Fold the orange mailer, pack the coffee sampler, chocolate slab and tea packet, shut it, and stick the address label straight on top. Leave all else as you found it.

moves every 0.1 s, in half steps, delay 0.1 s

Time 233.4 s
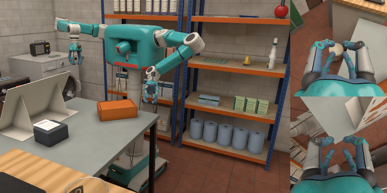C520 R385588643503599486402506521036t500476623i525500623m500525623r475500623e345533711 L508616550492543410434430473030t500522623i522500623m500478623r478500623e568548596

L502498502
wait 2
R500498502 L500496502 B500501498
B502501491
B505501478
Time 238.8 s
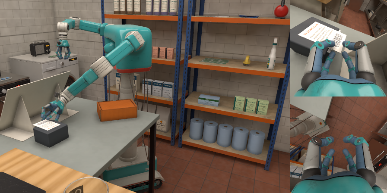C520 R349588689494599487430506572036t500476623i525500623m500525623r475500623e354533769 L371641534470534411444418487030t500522623i522500623m500478623r478500623e442577566

hold
hold
hold
hold
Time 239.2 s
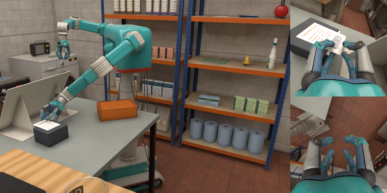C520 R349588689494599487430506572036t500476623i525500623m500525623r475500623e354533769 L371641534470534411444418487030t500522623i522500623m500478623r478500623e442577566

L502498500498500498500t500495500i496500500m500504500r504500500
L502498500499502496500t500494500i495500500m500505500r505500500
L502498500499502496500t500494500i495500500m500505500r505500500
L504498501499502496500t500494500i495500500m500505500r505500500
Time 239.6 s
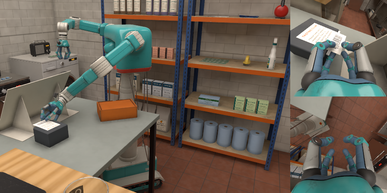C520 R349588689494599487430506572036t500476623i525500623m500525623r475500623e354533769 L371641534470534411443419488022t500517624i518500623m500482623r482500623e442577566

L504498501499502494500t500494500i495500500m500505500r505500500
L502498498499502494500t500494500i494500500m500505500r505500500
L502498498497502495500t500494500i494500500m500506500r506500500
L502498500497502495500t500494500i494500500m500506500r506500500
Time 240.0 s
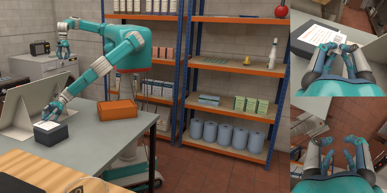C520 R349588689494599487430506572036t500476623i525500623m500525623r475500623e354533769 L371641534470534411439421490008t500509624i512500624m500488624r487500624e441577566

Lt500494499i499500499m500506499r506500499
L502498500t500498499m500506499r501500499
Lm500506500
Lt500492495i488500494m500509494r513500493
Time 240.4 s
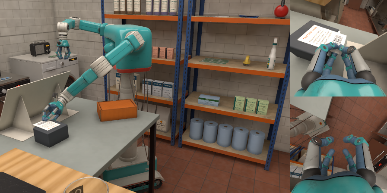C520 R349588689495599487430506572036t500476623i525500623m500525623r475500623e354533769 L371641534470534411438422491001t500507624i512500623m500493624r489500624e441577566

Lt500480486i472500481m500525480r529500480
Lt500471476i461500465m500535464r539500464
L504498503t500470474i460500460m500536461r539500461
L504494503i461500462r538500462
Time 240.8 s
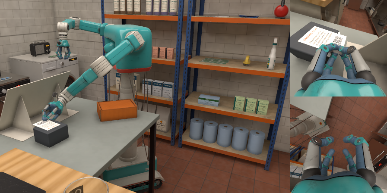C520 R349588689494599487430506572036t500476623i525500623m500525623r475500623e354533769 L371640533470533411438422492000t500504622i508500622m500495622r493500622e441577566

L503488505t500472475m500535462
L505478505i463500463r537500463
L507468505
L510452503
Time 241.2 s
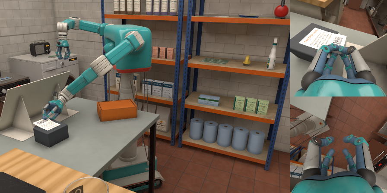C520 R349589689495599487430506572036t500476623i525500623m500525623r475500623e354533769 L372638534470534411438422491000t500504622i507500622m500495622r493500622e442575565

L514446502
L518442503500502500500e520456475
L525442506500504500500e526454474
L541442508500508500500
